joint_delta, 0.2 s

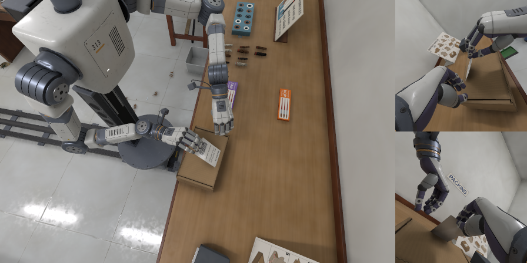R joints -15 12 -22 123 104 26 -108, 507 -139 959, 88 -4 -46, 47 6 88, 0, tips 16 46 122, 21 56 125, 4 56 126, -12 52 120, -27 52 109. L joints 70 31 -86 98 65 -38 10, 549 -40 931, 10 -18 -98, -47 86 -21, 12, tips 15 -33 125, 21 -60 125, 4 -61 125, -12 -61 122, -28 -63 109. Torso joints 726. Base. Camera 629 -393 1676, -18 38 -90, 93 38 -3

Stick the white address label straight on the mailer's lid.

R469507496489403500598500t502511495i499488495m500494497 L500500500500500500500501t500501499i500500501m500500501r500500500l500500500 B500500500
